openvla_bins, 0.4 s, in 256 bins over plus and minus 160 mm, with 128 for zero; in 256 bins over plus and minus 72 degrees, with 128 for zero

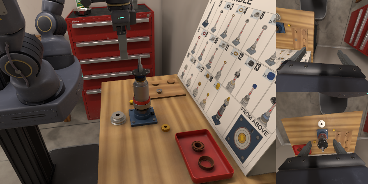R -46 -128 629, 5 85 52, -13 -51 85, 74. L -21 -408 947, 5 86 52, -14 -51 85, 110. Base. Camera 481, -5 -85 -52

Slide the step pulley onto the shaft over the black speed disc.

116 186 161 128 128 128 171 129 128 128 128 128 128 255 128 128 128
